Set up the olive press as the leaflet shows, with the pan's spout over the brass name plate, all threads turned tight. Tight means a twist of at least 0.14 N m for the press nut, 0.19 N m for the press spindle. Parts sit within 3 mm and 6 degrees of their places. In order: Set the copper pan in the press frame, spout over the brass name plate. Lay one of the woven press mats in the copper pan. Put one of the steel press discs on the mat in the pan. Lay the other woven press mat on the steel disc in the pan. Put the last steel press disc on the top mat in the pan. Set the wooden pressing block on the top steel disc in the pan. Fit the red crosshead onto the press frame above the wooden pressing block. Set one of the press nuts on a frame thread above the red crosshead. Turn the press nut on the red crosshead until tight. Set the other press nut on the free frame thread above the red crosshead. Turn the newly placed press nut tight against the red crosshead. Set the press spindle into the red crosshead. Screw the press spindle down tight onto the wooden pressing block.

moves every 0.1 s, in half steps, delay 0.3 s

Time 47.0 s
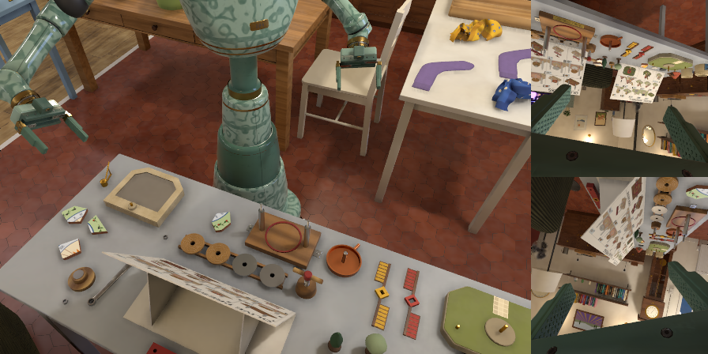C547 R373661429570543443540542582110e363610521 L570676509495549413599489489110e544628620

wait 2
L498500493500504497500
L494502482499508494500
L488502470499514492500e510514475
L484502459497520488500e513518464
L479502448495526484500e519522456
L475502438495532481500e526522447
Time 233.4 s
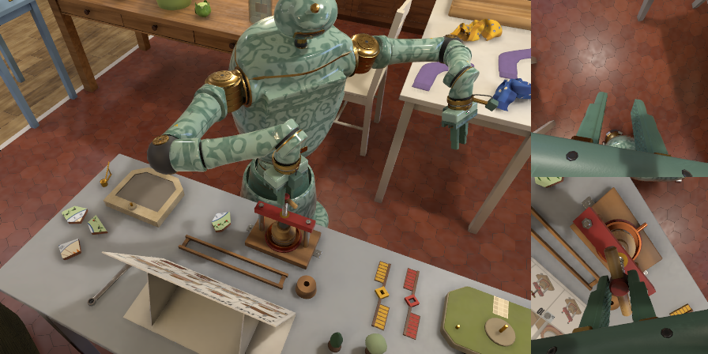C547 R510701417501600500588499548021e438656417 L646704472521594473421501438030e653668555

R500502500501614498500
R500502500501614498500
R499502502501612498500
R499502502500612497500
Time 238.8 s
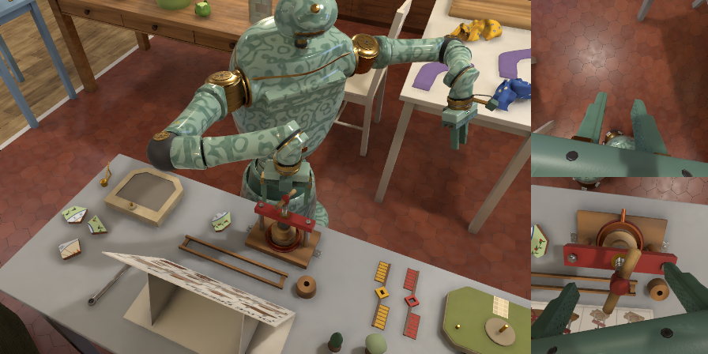C547 R510702417499600500600501500100e439656416 L646704472521594474421501438030e653668555

R502498501500396500500
R499498502500394500500
R499500502500394500500
R500500500500396500500
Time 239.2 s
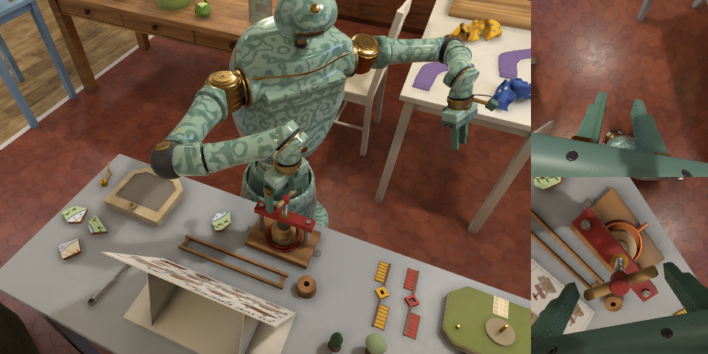C547 R510702417500600500571500570100e440663415 L646704472521594473421500438030e653668555

R500500500500396500500e506516499
R500498500500394500500
R499498502500394500500
R499500502500402500500
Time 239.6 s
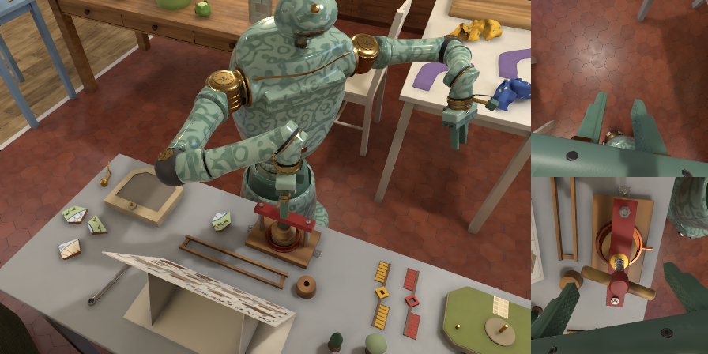C547 R510702417500600500491500600100e442669415 L646704472521594474421501438030e653668555

R500500500500438500500
hold
R499500502500498500500
hold
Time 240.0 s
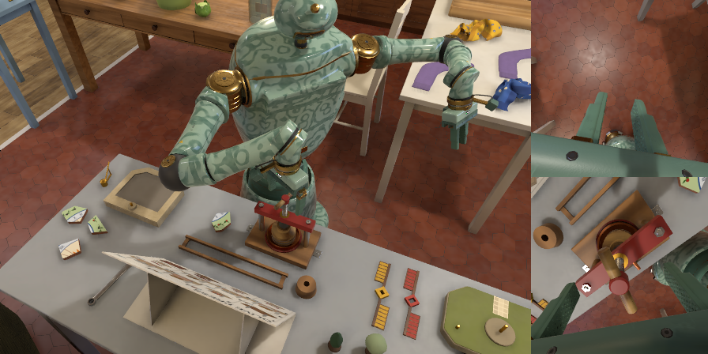C547 R510702417500600500431500572100e443673415 L646704472521594474421501438030e653668555

R499498502500500500460
R500498500500500500460
R500500500500500500460
R499500502500502500460
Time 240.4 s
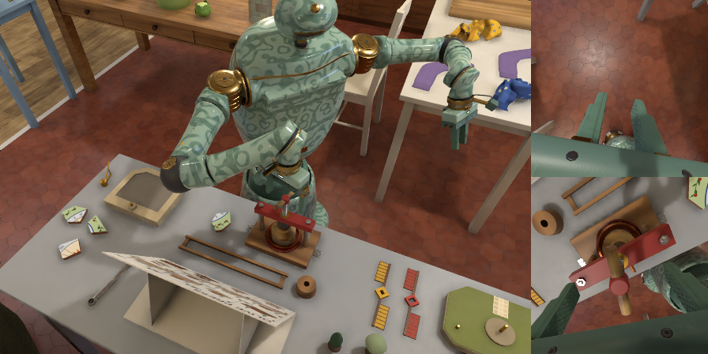C547 R510702417500600500424500565100e443674415 L646704472521594474421501438030e653668555

R499498502500502500461
R499498502500500500500
R499498502500506500500
R499498502500544500500
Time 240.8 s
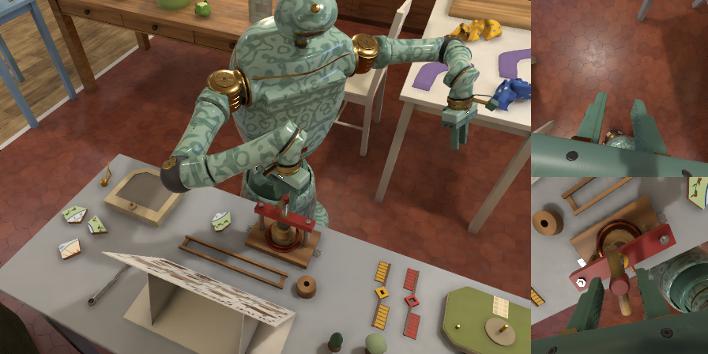C547 R510702417500600500424500565021e443674415 L646704472521594474421501438030e653668555

R499500502500584500493
R499500502500602500504
R499500502500606500500
R499500502500606500500
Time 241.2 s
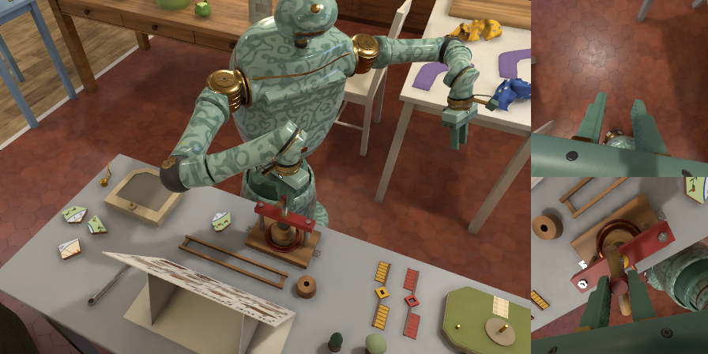C547 R510702417500600500440500580021e442671415 L646704472521594474421501438030e653668555

R499500502499608502500e494474501
R499500502502608501500
R499500502502606501500
R499500502500606500500
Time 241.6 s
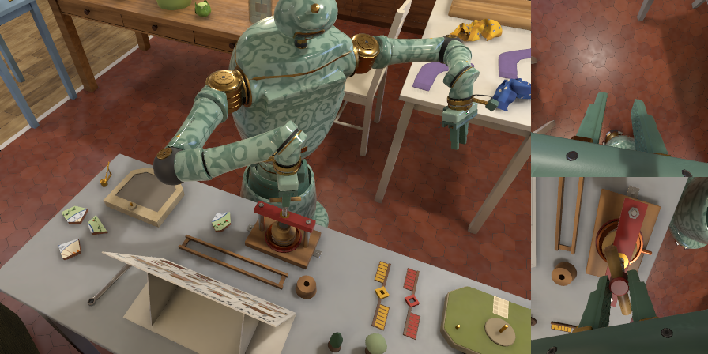C547 R510702417501600499514500599021e440665415 L646704472521594474421501438030e653668555

R499500502500606500500
R499500502500606500500
R499500502500604500500
R499500502500604500500
